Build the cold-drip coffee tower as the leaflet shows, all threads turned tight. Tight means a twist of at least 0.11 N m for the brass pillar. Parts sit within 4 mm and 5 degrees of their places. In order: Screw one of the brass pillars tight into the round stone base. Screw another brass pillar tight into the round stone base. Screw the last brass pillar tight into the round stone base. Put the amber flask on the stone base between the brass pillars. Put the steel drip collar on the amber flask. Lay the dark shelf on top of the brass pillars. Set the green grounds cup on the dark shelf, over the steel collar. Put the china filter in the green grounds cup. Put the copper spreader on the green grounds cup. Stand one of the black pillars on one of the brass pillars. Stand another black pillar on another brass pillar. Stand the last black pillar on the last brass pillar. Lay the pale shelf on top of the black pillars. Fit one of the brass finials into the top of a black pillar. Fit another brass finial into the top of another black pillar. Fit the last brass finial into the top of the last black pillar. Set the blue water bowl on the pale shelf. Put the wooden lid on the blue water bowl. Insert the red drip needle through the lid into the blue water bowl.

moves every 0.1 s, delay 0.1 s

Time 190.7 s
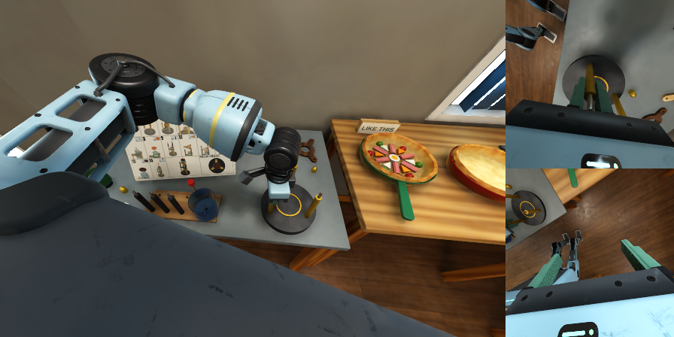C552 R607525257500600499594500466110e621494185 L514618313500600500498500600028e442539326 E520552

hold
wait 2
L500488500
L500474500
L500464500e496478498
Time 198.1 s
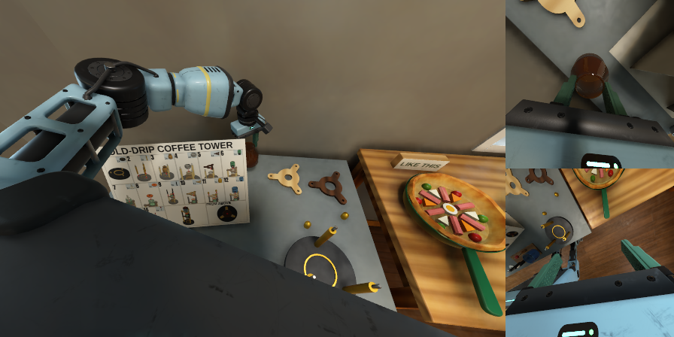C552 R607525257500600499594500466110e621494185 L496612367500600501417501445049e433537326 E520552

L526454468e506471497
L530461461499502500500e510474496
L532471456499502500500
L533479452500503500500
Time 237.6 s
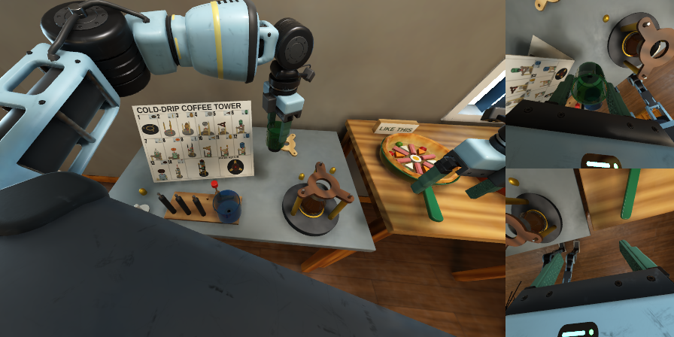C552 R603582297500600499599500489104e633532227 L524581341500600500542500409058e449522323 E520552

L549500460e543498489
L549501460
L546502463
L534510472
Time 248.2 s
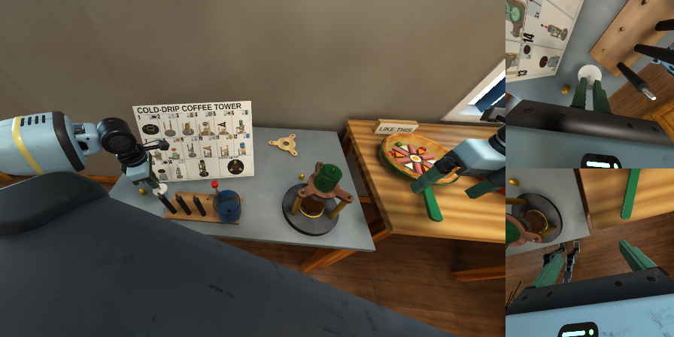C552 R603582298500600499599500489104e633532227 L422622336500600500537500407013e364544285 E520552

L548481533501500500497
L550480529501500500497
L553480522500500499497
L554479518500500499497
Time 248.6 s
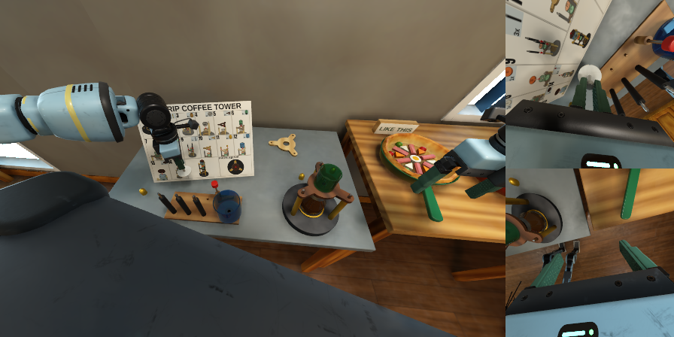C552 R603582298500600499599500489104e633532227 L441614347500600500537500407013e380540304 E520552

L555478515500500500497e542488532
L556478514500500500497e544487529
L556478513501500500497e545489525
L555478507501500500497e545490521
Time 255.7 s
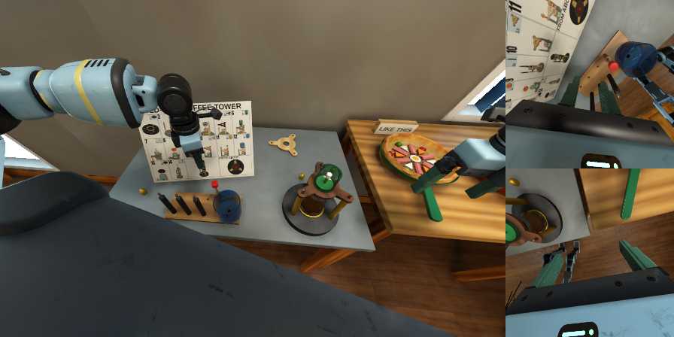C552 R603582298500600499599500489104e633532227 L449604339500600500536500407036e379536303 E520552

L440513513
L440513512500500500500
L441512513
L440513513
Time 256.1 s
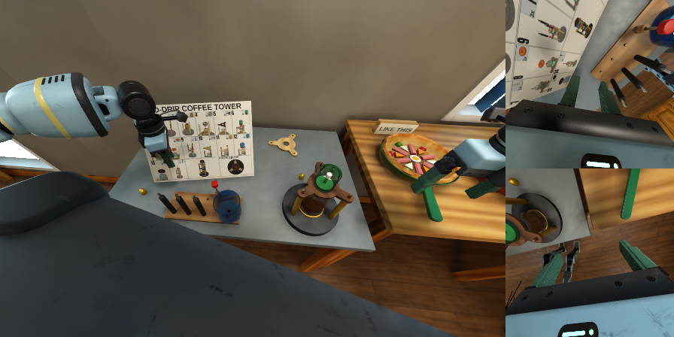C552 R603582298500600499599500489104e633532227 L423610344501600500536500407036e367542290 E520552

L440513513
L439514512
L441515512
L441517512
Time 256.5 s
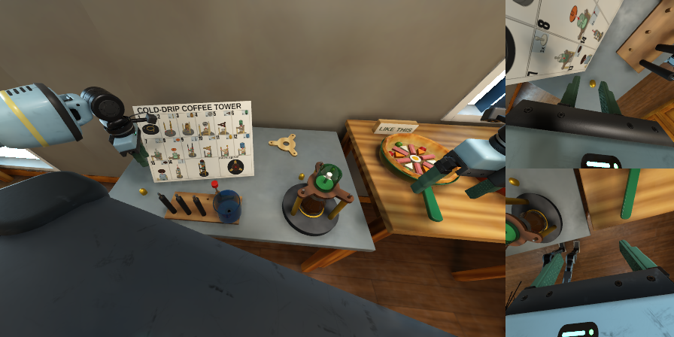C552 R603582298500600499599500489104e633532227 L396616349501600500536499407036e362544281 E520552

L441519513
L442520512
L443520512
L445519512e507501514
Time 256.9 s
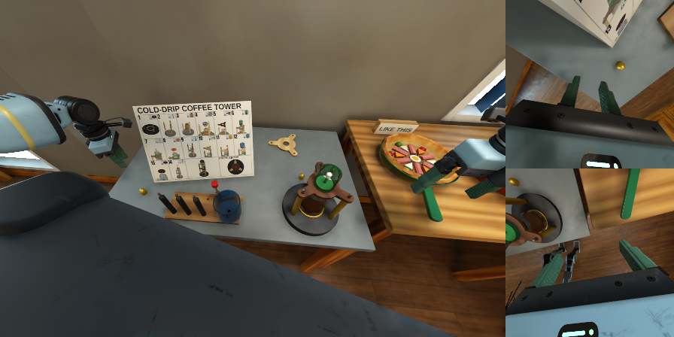C552 R603582298500600499599500489104e633532227 L367625355500600500536500407036e363545282 E520552

L456515510501501500500e508500515
L469510508
L484505503
L496501501500500501500
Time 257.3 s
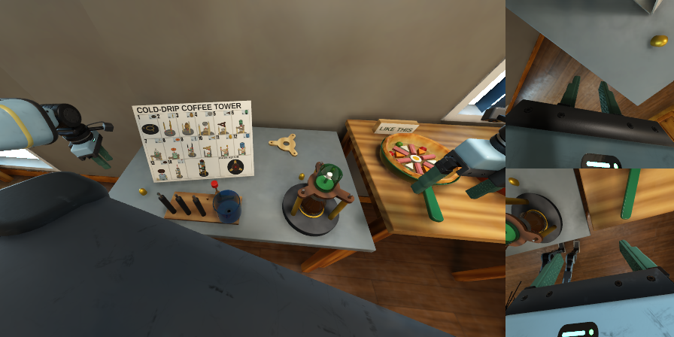C552 R603582297500600499599500489104e633532227 L352629357501600500535500406036e366545287 E520552

hold
hold
hold
B503504496
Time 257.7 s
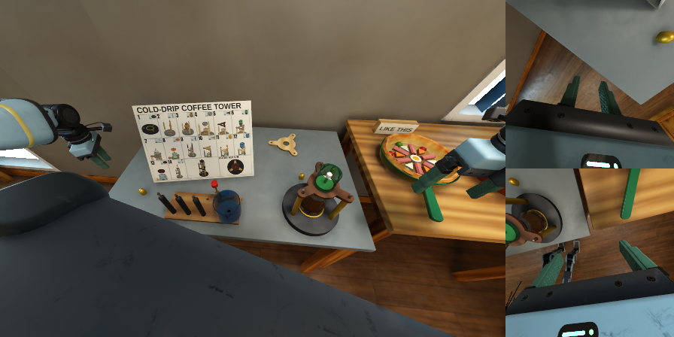C552 R603582297500600499599500489104e633532227 L352630357500600500535500406036e366545287 E520552

B509510489
B515517481
B521523475
B526527470
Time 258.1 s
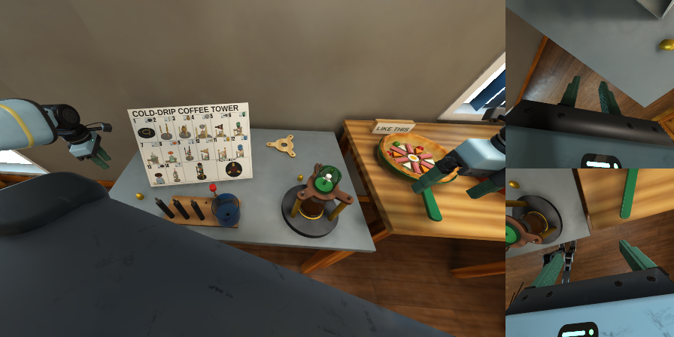C552 R603582297500600499599500489104e633532227 L352629357500600500535501406036e366545287 E520552

B529530465
B530532463
B530533463
B529531465
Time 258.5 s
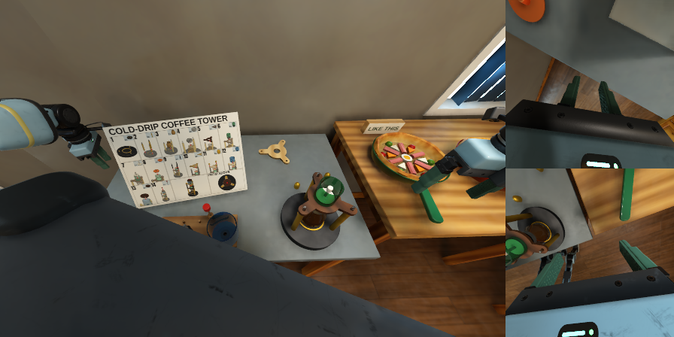C552 R603582297500600499599500489104e633532227 L352630357500600500535500406036e366545287 E520552

B527528468
B523524472
B518519478
L500499499 B512513485
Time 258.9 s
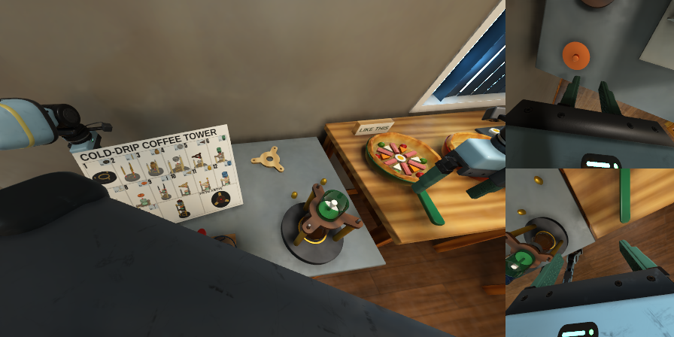C552 R603582297500600499599500489104e633532226 L352630357500600500535500406036e366545289 E520552

B505506493
hold
hold
hold
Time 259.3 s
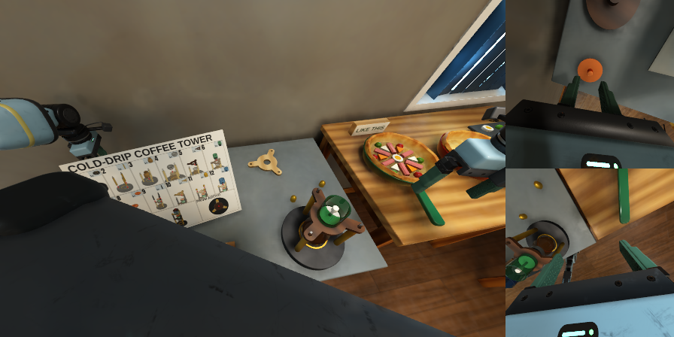C552 R603582297500600499599500489104e633532227 L352629357500600500535500406036e366545288 E520552

hold
hold
hold
hold
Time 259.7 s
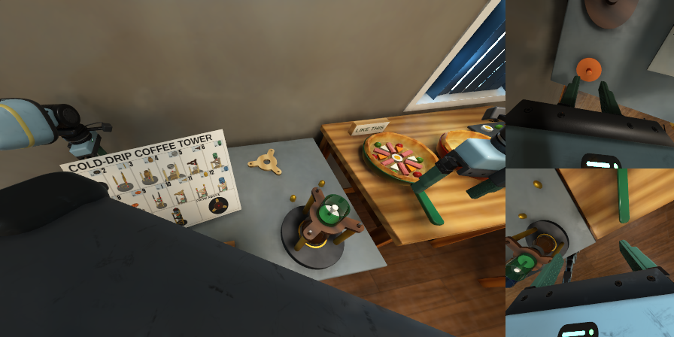C552 R603582297500600499599500489104e633532227 L352630357500600500535500406036e366545287 E520552

L500507500
L500515501
L500518501
L500516501
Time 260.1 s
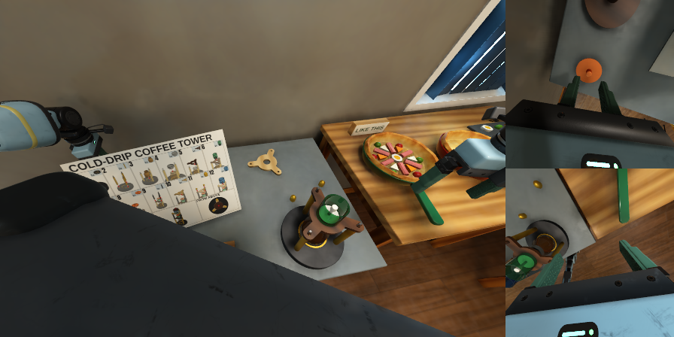C552 R603582297500600499599500489104e633532227 L352635358500600500535500406036e367547290 E520552

L499509500
L500503500
hold
hold
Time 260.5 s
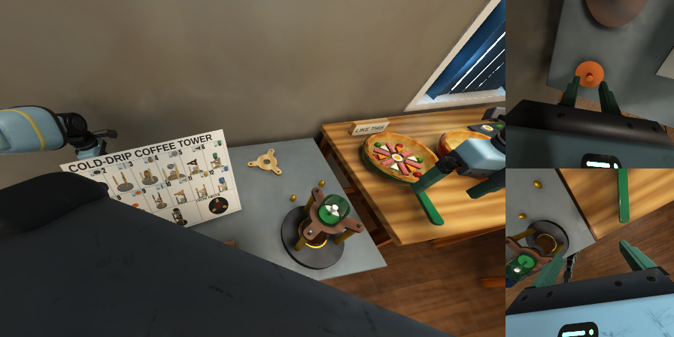C552 R603582297500600499599500489104e633532227 L352637358500600500535500406036e368547291 E520552

L500508500
L499516500
L499519500
L500516501
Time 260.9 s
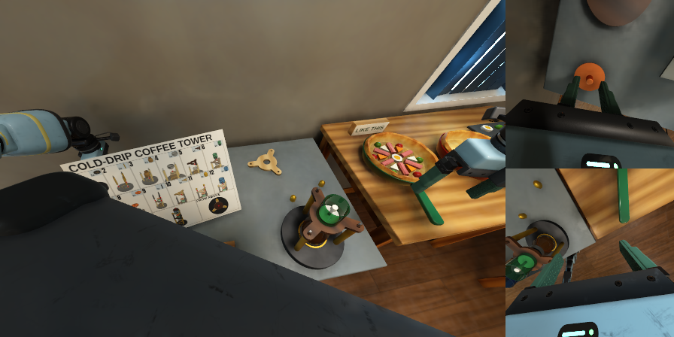C552 R603582297500600499599500489104e633532227 L352643358500600500535500406036e370550293 E520552

L500509500
hold
L500500500
L500500500501500500475
hold
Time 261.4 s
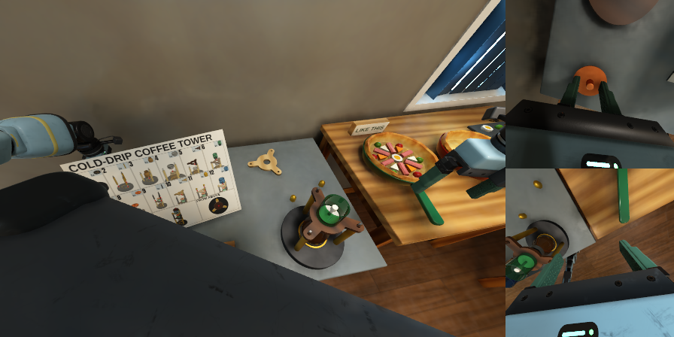C552 R603582297500600499599500489104e633532227 L352645358500600501535501406035e371551294 E520552

hold
hold
hold
hold
L502488500500500500496
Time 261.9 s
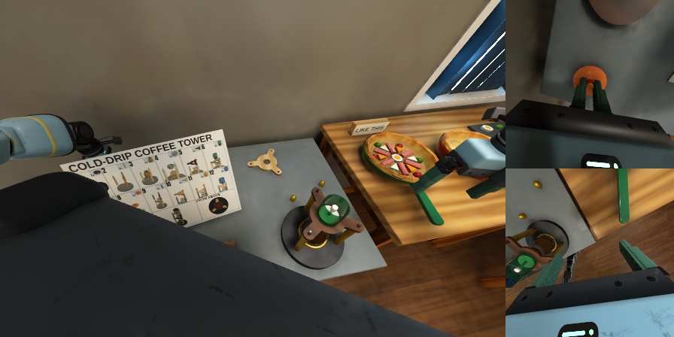C552 R603582297500600499599500489104e633532227 L352645358500600501535501406013e371551294 E520552

L504477501
L511473502
L521475503
L534475506
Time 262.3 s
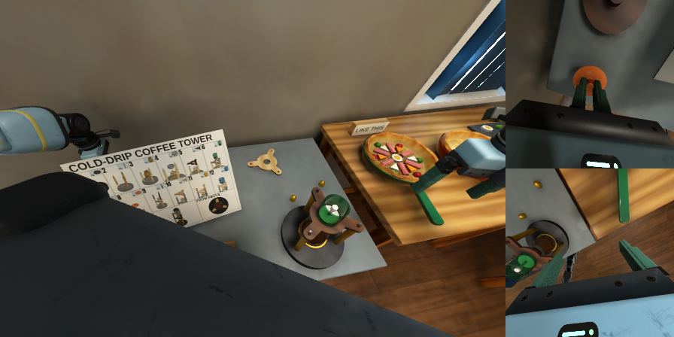C552 R603582297500600499599500489104e633532227 L357635359500600501535501406013e367547289 E520552

L545474508
L550473509
L553472510
L554472510e509490514
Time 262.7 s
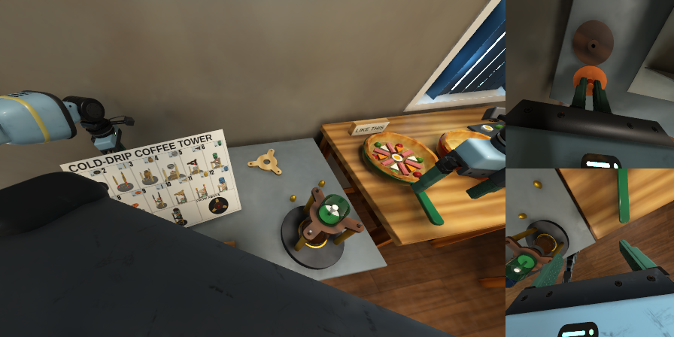C552 R603582297500600499599500489104e633532227 L378623363500600501535501406013e367544290 E520552

L554471510
L554471509
L553472508
L553471506
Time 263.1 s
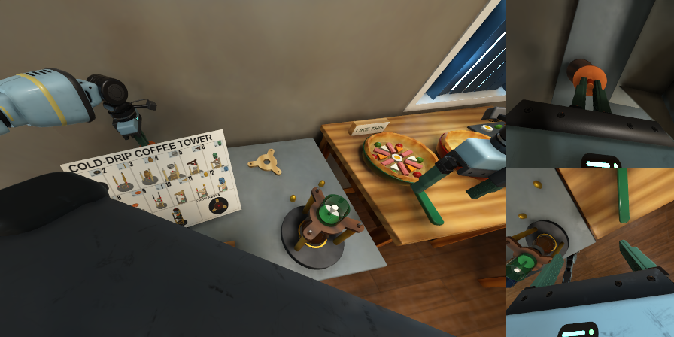C552 R603582297500600499599500489104e633532227 L402610367500600501535501406013e373539297 E520552

L554470501e517485517
L553469496
L552469493
L552470491
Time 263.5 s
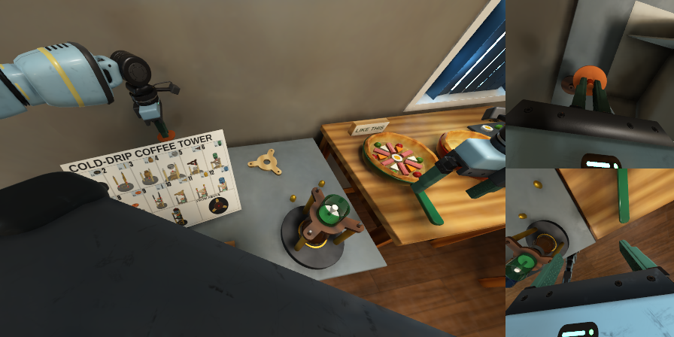C552 R603582297500600499599500489104e633532227 L428595366500600501535501407013e380533304 E520552

L552469491e521484515
L552469491e525481516
L552469491e528481516
L552468491e530482515
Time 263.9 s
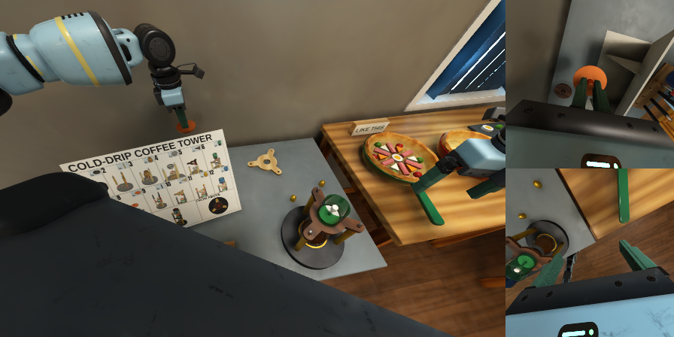C552 R603581297500600499599500489104e633532227 L451581362500600501535501406013e391526311 E520552

L552469490e534482515
L553472489e536481513
L554477486
L554487479
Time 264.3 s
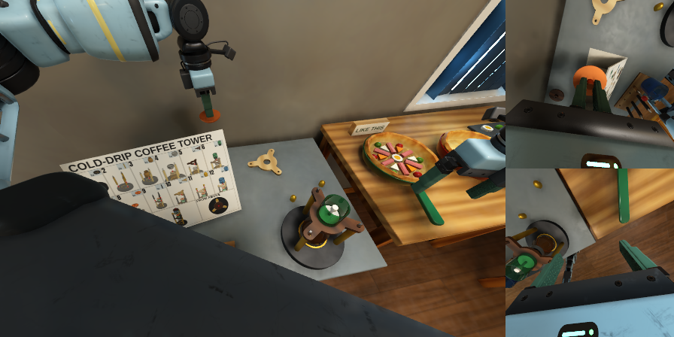C552 R603582297500600499599500489104e633532227 L472571357500600501535501406013e406518316 E520552

L553497472
L552503469e536491507
L552505467
L551505466
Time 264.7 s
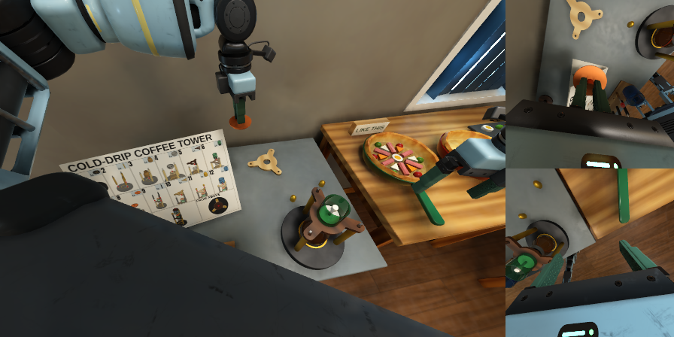C552 R603581297500600499599500489104e633532227 L498571343500600501535501407013e422514320 E520552

L550505464e541495503
L547505461e538494500
L543505458e538494498
L542506456e540496496
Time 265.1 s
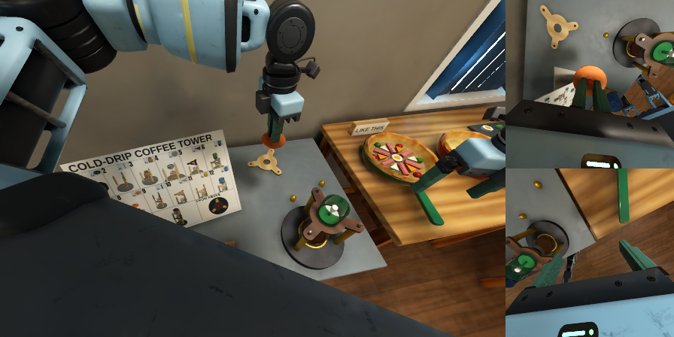C552 R603582297500600499599500489104e633532227 L516574328500600501536501407013e440513321 E520552

L542503456e540494493
L541506455e543499492
L542501456e544497488
L541507455e545501486
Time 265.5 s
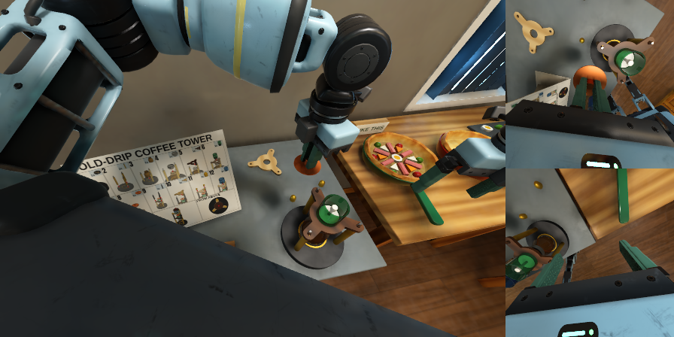C552 R603582297500600499599500489104e633532227 L535575308500600501535501406013e459511317 E520552

L538506458e542499483
L527512470e532505488
L515519484e519510495
L506517495
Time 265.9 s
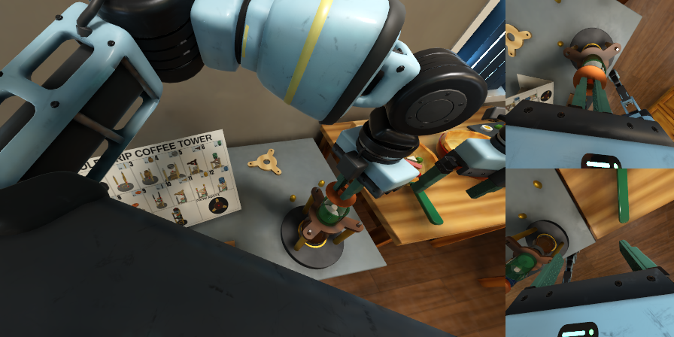C552 R603582297500600499599500489104e633532227 L548582295500600501535501406013e473513312 E520552

L500511500
L499506500
L500505500
L500503500
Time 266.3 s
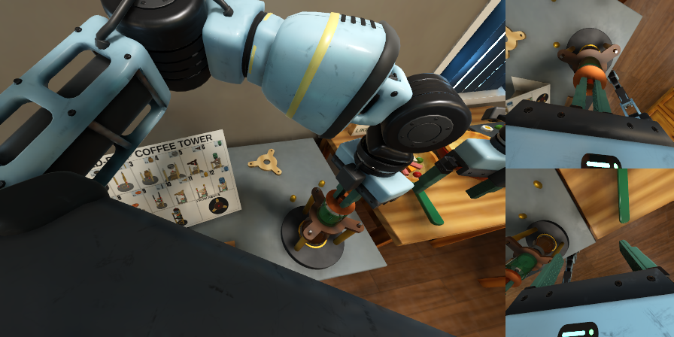C552 R603582297500600499599500489104e633532227 L548585295501600501535500406013e474515312 E520552

hold
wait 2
L500501501
L500502501
L500504501
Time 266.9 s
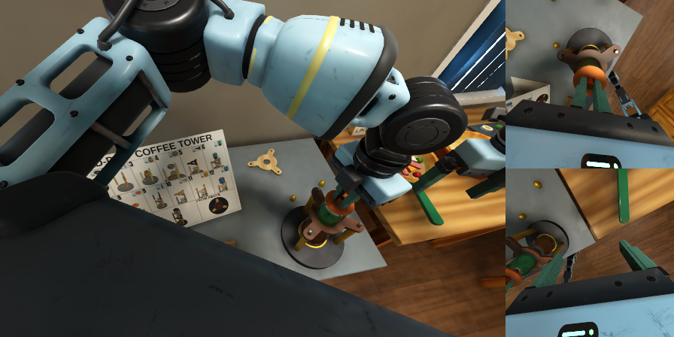C552 R603582297500600499599500489104e633532227 L548585295501600501535500406013e474515312 E520552

L500504500
L500505499
L500505499
L500505500
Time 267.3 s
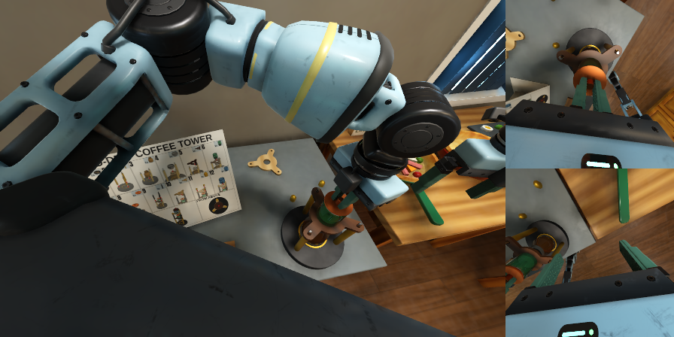C552 R603582297500600499599500489104e633532227 L548587295501600501535500406013e474516312 E520552

L500505500
L500503500
hold
hold
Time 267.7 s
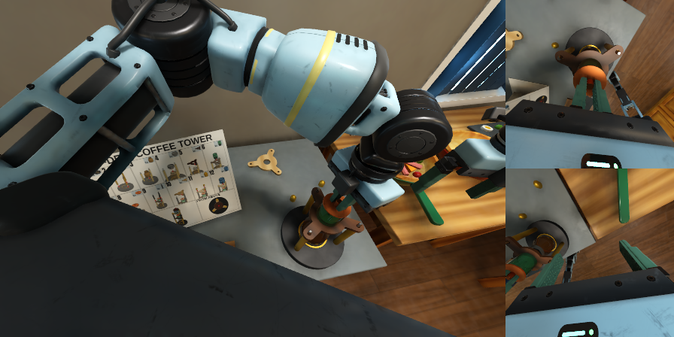C552 R603582297500600499599500489104e633532227 L548589295501600501535500406013e474517313 E520552

L500501500500500500513
hold
hold
hold
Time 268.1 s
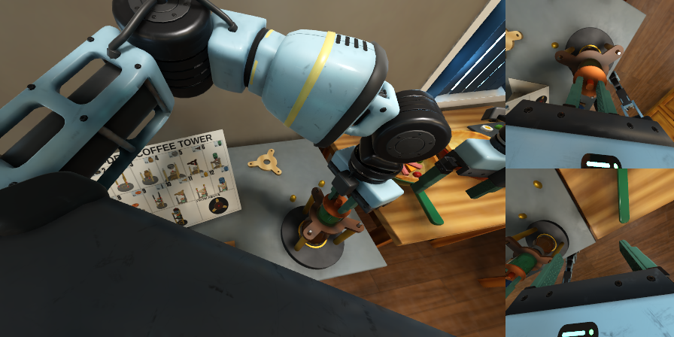C552 R603582297500600499599500489104e633532227 L547589295501600501535500406026e474517313 E520552

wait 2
L500486500
L497473501e495485498
L481476506500501500500e479483503
L462488510500502500500e464489512
